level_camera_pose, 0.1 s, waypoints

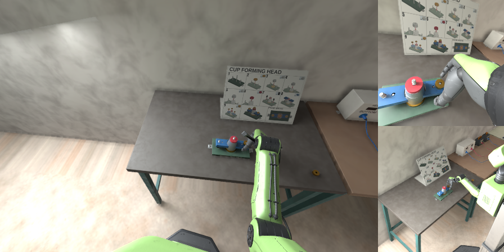R 284 677 436, -26 94 21, 63 0 77, 42, tips 7 3 123, 15 76 125, 6 43 74, -10 40 66. Base. Camera 752, 0 78 62, 100 0 0
R571669359474594521563500577042t500500500i500500500m500500500r500500500 B500500500

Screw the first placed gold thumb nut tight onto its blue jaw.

R571667360474594521564500577027t507515501
